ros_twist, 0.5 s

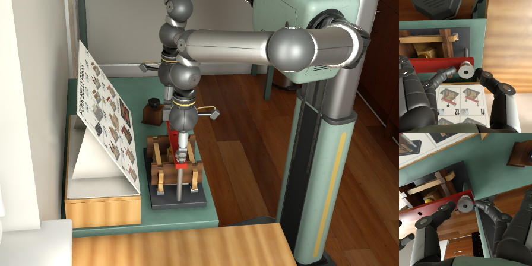R 434 -78 190, 1 0 -100, -50 -86 -1, 38, tips 0 -29 145, 23 103 129, 0 27 147, -23 102 129. L 498 163 191, 0 0 -100, 36 93 1, 37, tips 0 28 145, 23 -101 131, 0 -26 146, -23 -101 131. Base. Camera 1033 1304 1078, -38 -74 -55, -91 42 6

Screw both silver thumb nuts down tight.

right_twist: {linear: {x: 0.002, y: 0.000, z: 0.000}, angular: {x: -0.02, y: -0.01, z: 2.20}}
right_gripper: {position: 0.038}
right_thumb: {thumb_x: 0.000, thumb_y: 0.000, thumb_z: 0.000}
right_index: {index_x: 0.000, index_y: 0.000, index_z: 0.000}
right_middle: {middle_x: 0.000, middle_y: 0.000, middle_z: 0.000}
right_ring: {ring_x: 0.000, ring_y: 0.000, ring_z: 0.000}
left_twist: {linear: {x: 0.002, y: 0.001, z: 0.000}, angular: {x: 0.00, y: 0.00, z: 2.20}}
left_gripper: {position: 0.036}
left_thumb: {thumb_x: 0.000, thumb_y: 0.000, thumb_z: 0.000}
left_index: {index_x: 0.000, index_y: 0.000, index_z: 0.000}
left_middle: {middle_x: 0.000, middle_y: 0.000, middle_z: 0.000}
left_ring: {ring_x: 0.000, ring_y: -0.001, ring_z: -0.002}
cmd_vel: {linear: {x: 0.000, y: 0.000}, angular: {z: 0.000}}
